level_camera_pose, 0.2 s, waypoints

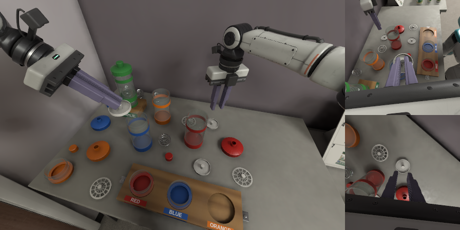R 182 394 443, -1 100 -1, 98 1 21, 27. L -155 256 303, 71 71 1, 0 1 -100, 11. Base. Head 3 45. Camera 512, 0 71 70, 100 0 0
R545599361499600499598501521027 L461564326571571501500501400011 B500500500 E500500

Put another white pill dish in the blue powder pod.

R545617361500600500598500521027 L471579301564571471458500409000
